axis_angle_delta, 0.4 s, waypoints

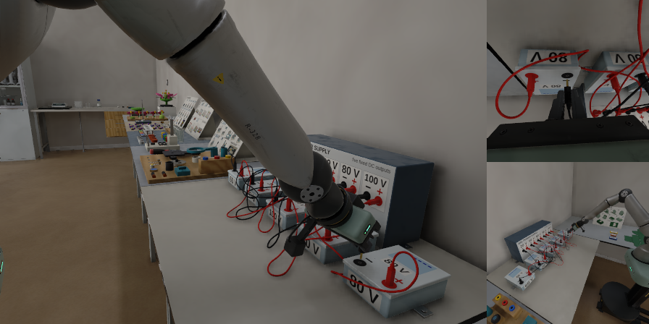R 700 -229 97, 72 -1 -69, 2 100 1, 11. Base. Camera 236 -508 375, 55 80 -25, 83 -56 3

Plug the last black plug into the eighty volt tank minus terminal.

position: 0.0 0.1 -0.2; rotation: -0.35 -0.94 0.01 0.7; gripper: 0.0
